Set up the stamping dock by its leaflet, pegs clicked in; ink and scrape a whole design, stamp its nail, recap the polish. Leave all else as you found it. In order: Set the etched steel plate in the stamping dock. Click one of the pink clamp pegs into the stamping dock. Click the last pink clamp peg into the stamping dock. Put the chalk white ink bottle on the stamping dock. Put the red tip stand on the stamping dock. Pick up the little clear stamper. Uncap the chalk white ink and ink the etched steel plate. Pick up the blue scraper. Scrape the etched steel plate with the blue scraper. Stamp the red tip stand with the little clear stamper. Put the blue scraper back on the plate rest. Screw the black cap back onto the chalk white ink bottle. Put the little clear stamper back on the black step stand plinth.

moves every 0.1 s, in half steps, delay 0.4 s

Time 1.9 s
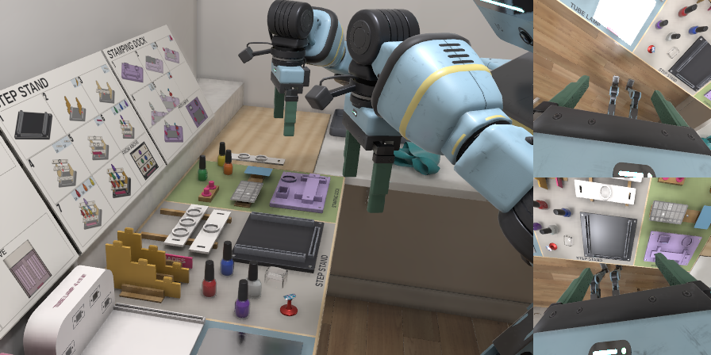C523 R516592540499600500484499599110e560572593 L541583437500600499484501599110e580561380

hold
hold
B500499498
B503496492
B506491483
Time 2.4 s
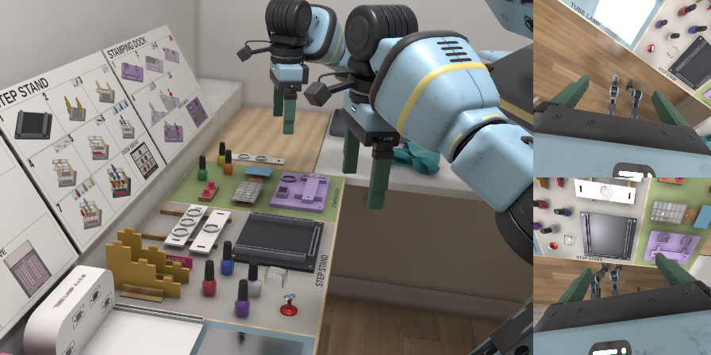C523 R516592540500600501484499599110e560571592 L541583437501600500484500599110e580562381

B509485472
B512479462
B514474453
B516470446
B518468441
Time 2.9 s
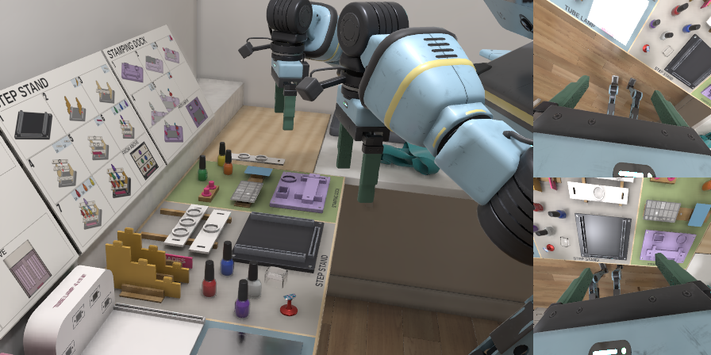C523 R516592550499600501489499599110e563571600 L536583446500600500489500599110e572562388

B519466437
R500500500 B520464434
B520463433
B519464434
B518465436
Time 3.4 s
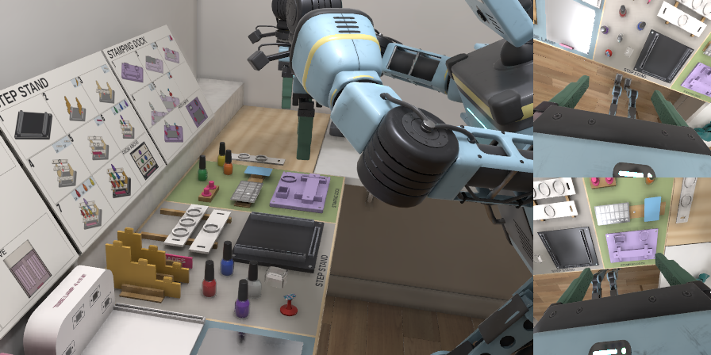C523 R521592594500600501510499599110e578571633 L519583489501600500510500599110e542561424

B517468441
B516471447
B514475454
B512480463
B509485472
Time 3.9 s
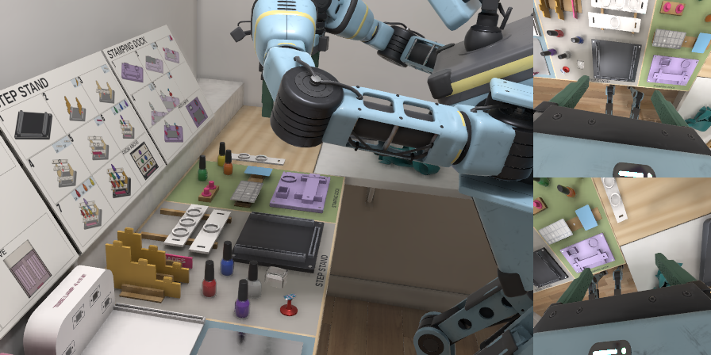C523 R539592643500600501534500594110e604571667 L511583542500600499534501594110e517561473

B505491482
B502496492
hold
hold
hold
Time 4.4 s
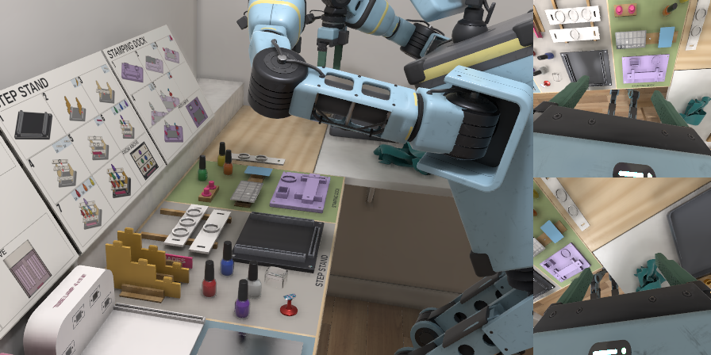C523 R554592667500600500546500589110e621571682 L512583570500600499546501589110e509561500

L499500502
hold
hold
hold
L497510501500490500468e500492492
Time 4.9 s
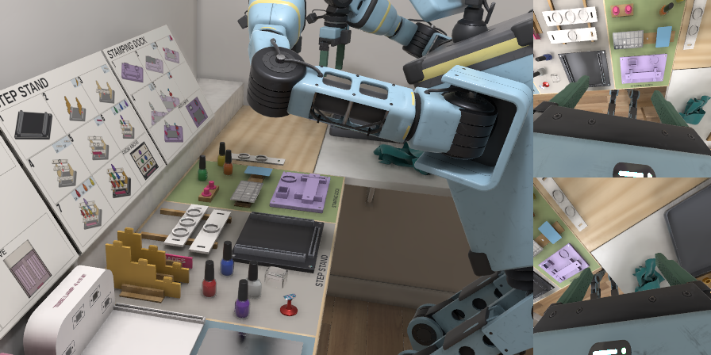C523 R554592666500600501547499588110e621571682 L512583570500600499546500589110e509561501

L494522505500476500500e501486490
L489540509500454500500e501480484
Re500496500 L482556511500436500500e503476482
L477570512500420500500e500494492
L474580515502410501500e494520498
L474582517502406501500
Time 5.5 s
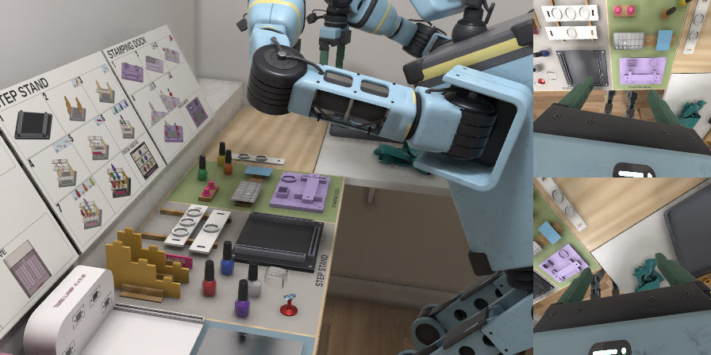C523 R554592667500600501547499588110e621570682 L511587571500600499534501594080e510559499

L476584516501406498500
L476584518503404499500
L476586518502406501500
L477590514500414500500
L479592512500424500500
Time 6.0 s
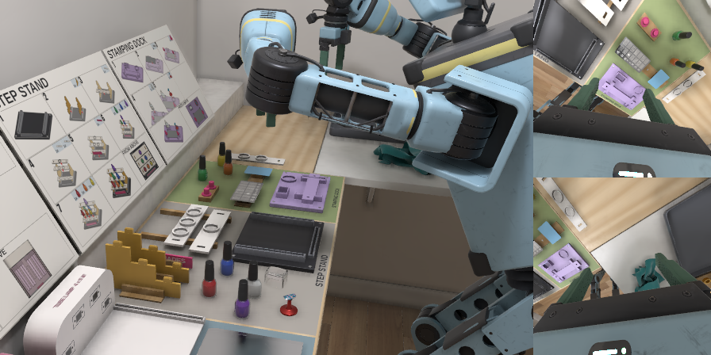C523 R554592667500600501547499588110e621571682 L505605574500600499463501593078e509561498

L484590510502448501500
L489584507502472501500
L494562505500484500500
L497538501499492502500
L499518502
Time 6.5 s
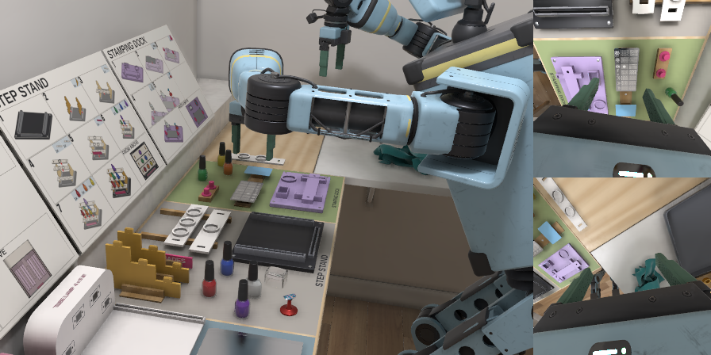C523 R554592667500600501547499588110e621570682 L499630578501600500406501534078e508573502

hold
L500500500500500500500
hold
L500502500
L500508500500498500500
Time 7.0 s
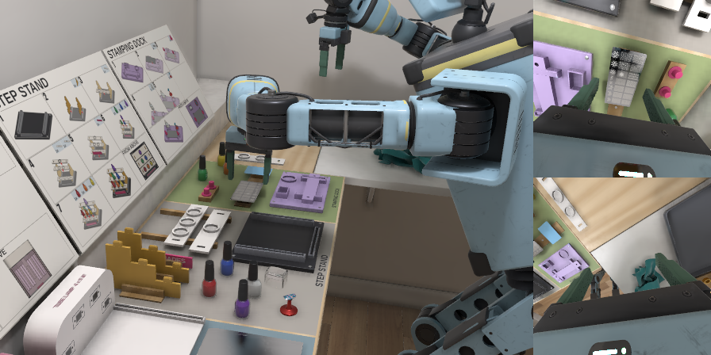C523 R554592667500600501547499588110e621570682 L497645580500600500402500519078e509581504

L499518502
L499528502501498498500
L499534502
L497528501
L500520500500498500493
hold
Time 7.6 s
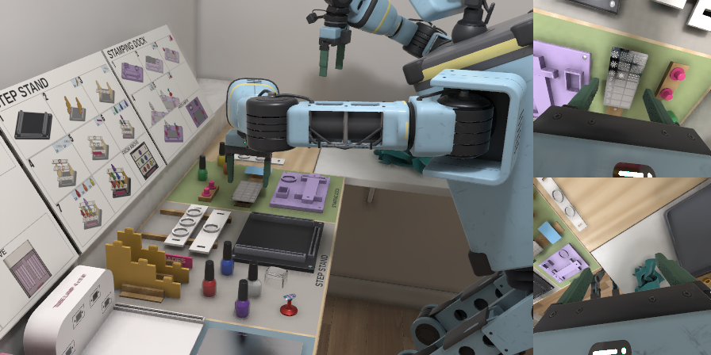C523 R554592667500600501547499588110e621570682 L497648580500600500402500518078e509582504

L500502500499500502493
hold
L500500500500500500493
hold
L500500500502500501493
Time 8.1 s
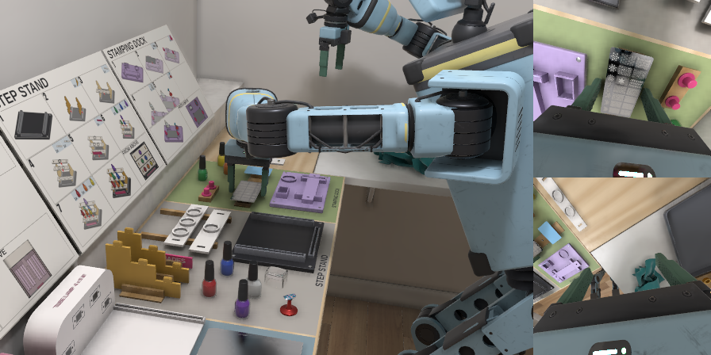C523 R554592667500600501547499588110e621570682 L497653580500600500401500517064e509585505

hold
L500498500500500500493
L500492500500500500504
L502480501
L514464502
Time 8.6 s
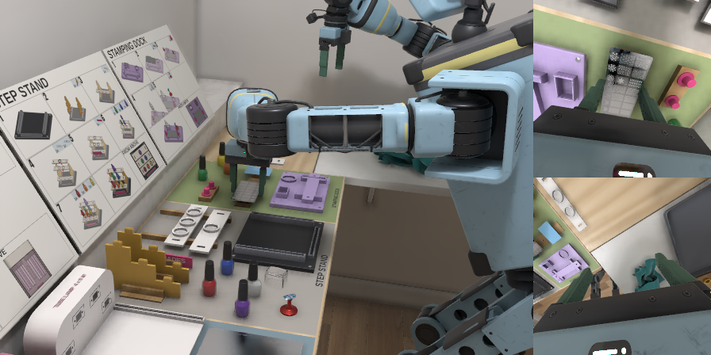C523 R554592667500600501547499588110e621570682 L497653580500600501402500517059e509585505

L533454508
L568468517
L600488523499500497500
L616500525
L617500528
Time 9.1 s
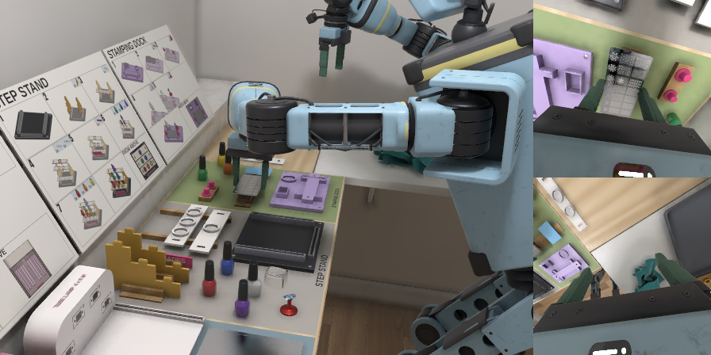C523 R554592667500600501547499588110e621570682 L501646581500600501401499517059e509582504

L606500524
L586502518
L555512513
L527520506
L510514503
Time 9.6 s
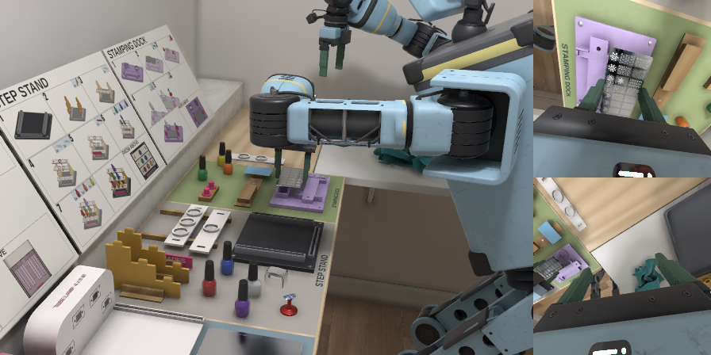C523 R554592667500600501547499588110e621570682 L527644587500600500401500517059e510582511

L502504501
L500500500
hold
hold
hold
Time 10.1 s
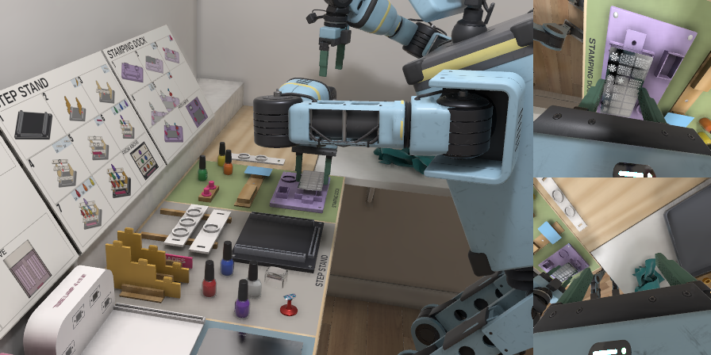C523 R554592667500600501547499588110e621570682 L538647589500600500401500517059e512584517

L500502500
L498506499
L499508497
L501510498
L500510500
L500510500
L500510500
L500508500
L500506500
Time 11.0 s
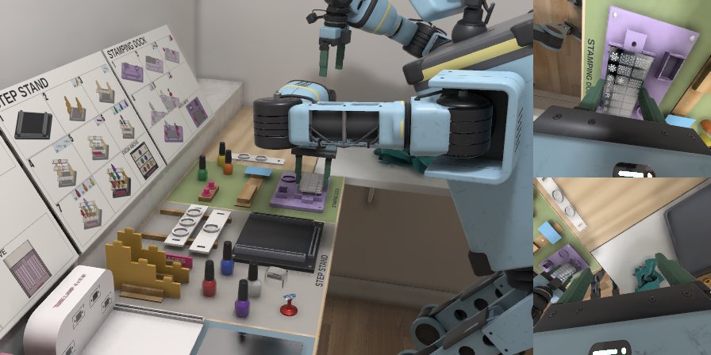C523 R554592667500600501547499588110e621570682 L538649589500600500401500517059e512585517

L500506500
L500506500
L500508500
L500500500500500500500
hold
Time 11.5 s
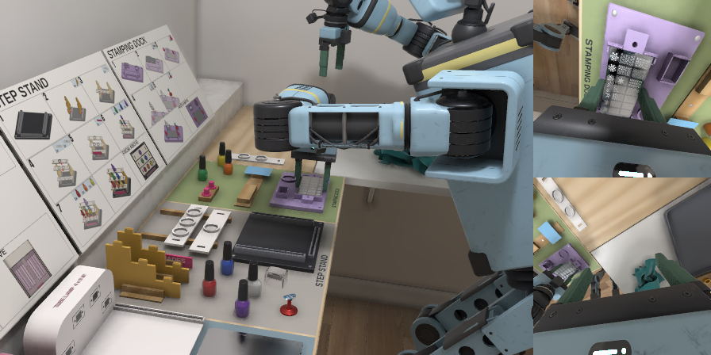C523 R554592667500600501547499588110e621570682 L538652589500600500401500517059e512587517

hold
hold
hold
hold
L500500500500500500512
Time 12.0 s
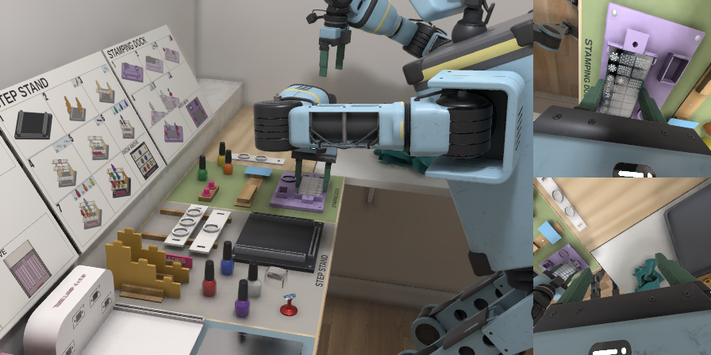C523 R554592667500600501547499588110e621570682 L538652589500600500402500517059e512587517

hold
L500500500501500498500
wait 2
L500494500
L500486500500500500493
L492470498500504500500
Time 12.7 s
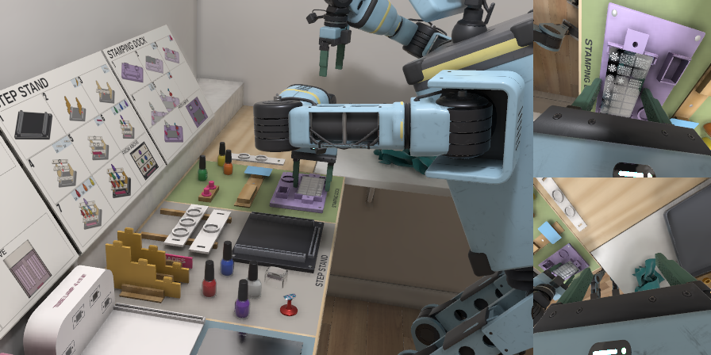C523 R554592667500600501547499588110e621570682 L538652589500600500402500517071e512587517

L483456495500512500500
L452464492499534502493
L415486484499558502500
L394498478500570500493
L390500476502576501500
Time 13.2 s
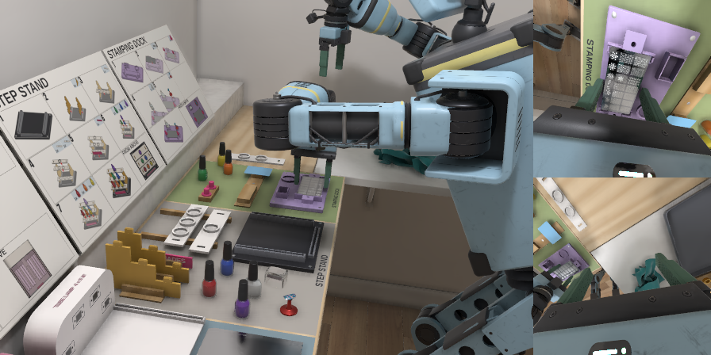C523 R554592667500600501547499588110e621570682 L537648589501600500402501518064e512585516

L392500477501576503493
L394500478499574502500
L395502480499572502493
L397502481501572503500
L400500479501570503494
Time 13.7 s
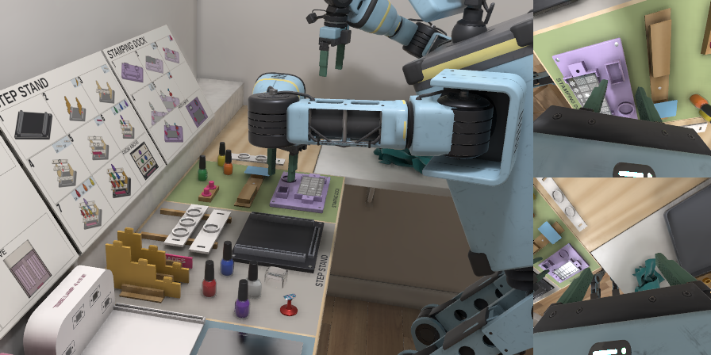C523 R554592667500600501547499588110e621570682 L512643584501600501430500571044e509581506

L408500480499564502500
L421500484499558502500
L443500489499542502500
L464500493499526502500
L482500497500514500500
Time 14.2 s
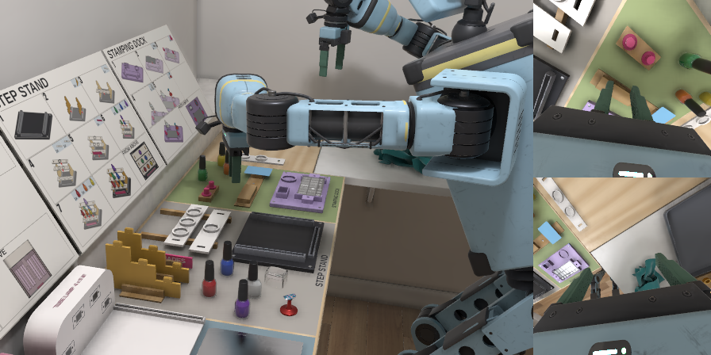C523 R554592667500600501547499588110e621570682 L483644578501600501489499599030e509581506

hold
hold
hold
L500506500499500502500
L501512498
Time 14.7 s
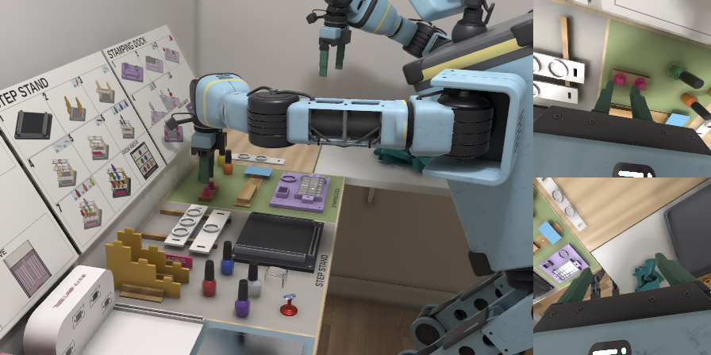C523 R554592667500600501547499588110e621570682 L472643575501600500518499598030e510581509

L503520497499500502500
L503526497
L501528498
L499526497
L500520500
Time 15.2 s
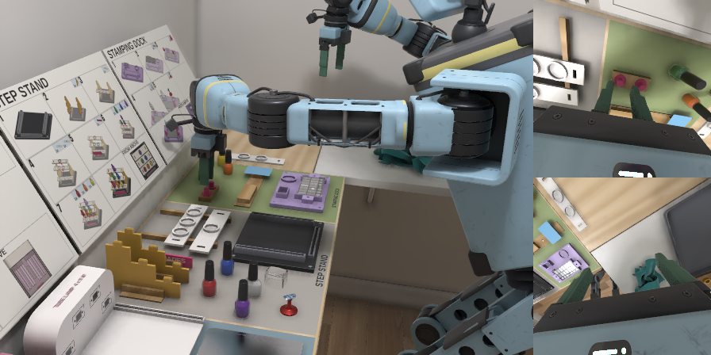C523 R554592667500600501547499588110e621570682 L472645575500600500518500598030e510582508

L500512500500500500470
hold
hold
hold
hold
